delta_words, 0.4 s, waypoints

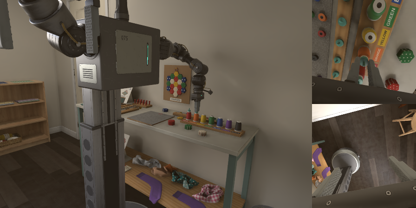R -148 -24 290, 0 100 0, -62 0 -79, 110. L 297 326 1294, 0 100 0, -62 0 -79, 18. Base. Camera 1226, 0 22 98, 100 -2 0

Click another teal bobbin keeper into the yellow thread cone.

R right 0 L left 5 up 27 away 18 cw 1 B501500500
